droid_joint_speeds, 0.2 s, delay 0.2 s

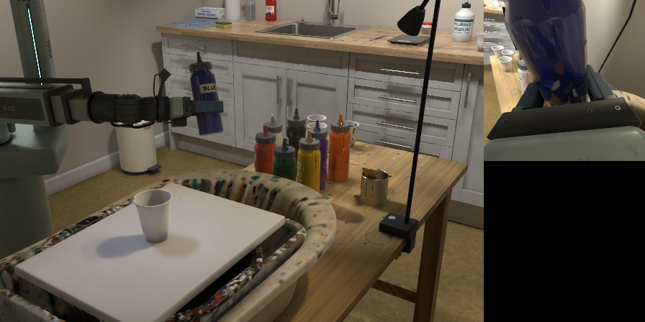R joints -54 94 34 51 77 -46 80, 359 687 301, -15 98 -11, 91 18 38, 67. Camera 1681 568 703, -91 13 -39, 15 99 -3

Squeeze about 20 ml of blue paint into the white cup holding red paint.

[0.30, 0.11, 0.027, 0.025, -0.06, -0.02, -0.41, 0.32]
